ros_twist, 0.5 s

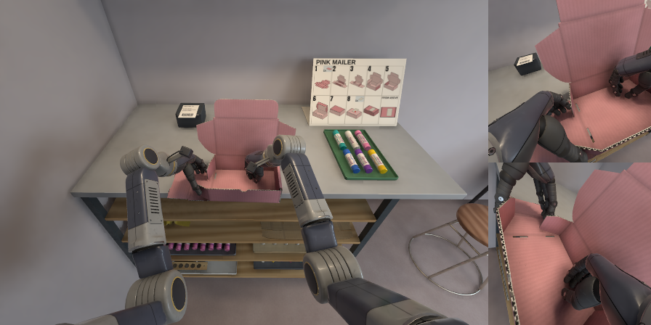R 652 -34 867, 1 1 -100, 81 59 2, 8, tips 16 37 124, 21 61 125, 4 59 125, -13 60 122, -27 62 110. L 620 144 897, -1 -44 -90, -100 4 -1, 82, tips 15 7 124, 21 -90 125, 4 -90 125, -12 -92 122, -28 -95 107. Base. Head 0 42. Camera 115 1 1428, 74 0 -67, 0 -100 0

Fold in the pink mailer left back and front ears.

right_twist: {linear: {x: 0.000, y: 0.000, z: 0.000}, angular: {x: 0.00, y: 0.00, z: 0.00}}
right_gripper: {position: 0.023}
right_thumb: {thumb_x: 0.000, thumb_y: -0.004, thumb_z: 0.000}
right_index: {index_x: 0.000, index_y: 0.000, index_z: 0.000}
right_middle: {middle_x: 0.000, middle_y: 0.000, middle_z: 0.000}
right_ring: {ring_x: 0.000, ring_y: 0.000, ring_z: 0.000}
right_little: {little_x: 0.000, little_y: 0.000, little_z: 0.000}
left_twist: {linear: {x: 0.030, y: -0.036, z: 0.004}, angular: {x: -0.31, y: 0.03, z: 0.00}}
left_gripper: {position: 0.029}
left_thumb: {thumb_x: 0.003, thumb_y: -0.089, thumb_z: -0.003}
left_index: {index_x: -0.001, index_y: 0.036, index_z: -0.004}
left_middle: {middle_x: 0.000, middle_y: 0.015, middle_z: -0.003}
left_ring: {ring_x: 0.000, ring_y: 0.006, ring_z: 0.000}
left_little: {little_x: 0.000, little_y: 0.010, little_z: 0.003}
cmd_vel: {linear: {x: 0.000, y: 0.000}, angular: {z: 0.000}}
head: {pan: 0.00, tilt: 0.00}
